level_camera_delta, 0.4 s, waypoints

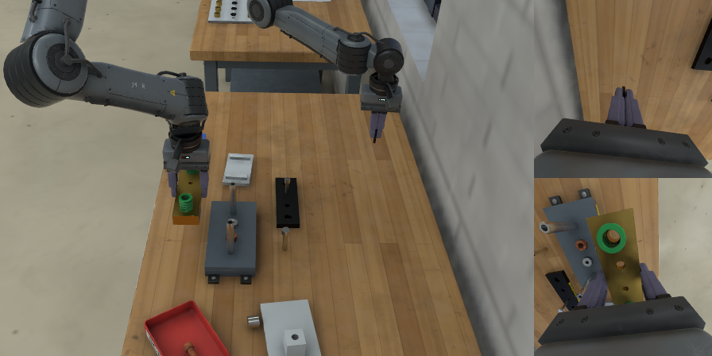R -155 829 1011, 0 100 0, -100 0 -1, 56. L 295 821 1248, 0 100 0, -99 0 10, 5. Base. Camera 963, 1 62 79, 100 -2 0

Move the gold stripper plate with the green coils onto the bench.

R473541506500500500490 L500500499500500500495 B500500500
